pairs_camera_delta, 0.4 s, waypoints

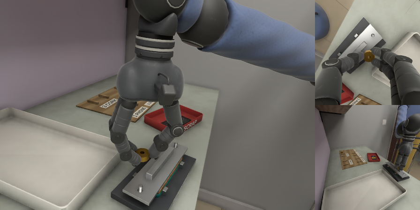R -25 85 379, -11 91 40, -96 0 -27, 16, tips 0 -19 176, 15 19 178, -15 21 178. Base. Camera 318, 11 -92 -39

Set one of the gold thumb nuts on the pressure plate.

position x=-1 y=+23 z=-42 rotation rx=+0.1 ry=-5.4 rz=-2.0 grip=-14 thumb thumb_x=+0 thumb_y=+14 thumb_z=-5 index index_x=+0 index_y=-12 index_z=-4 middle middle_x=+0 middle_y=-12 middle_z=-4 | base forward=-1 left=+0 turn_left=+0.0
